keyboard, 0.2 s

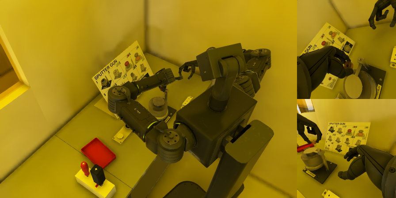R 221 1068 1138, -39 72 -57, -88 -10 46, 42, tips 13 12 104, 20 67 105, 5 67 105, -8 34 56, -18 33 50. L 79 1039 1006, 7 100 0, 38 -2 -93, 19, tips 13 -23 104, 21 -54 105, 5 -55 105, -9 -36 47, -18 -35 43. Base. Camera 1249, 0 75 66, 100 0 0

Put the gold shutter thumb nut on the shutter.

L> d14 f4 w14 k1 q1 j2 x15
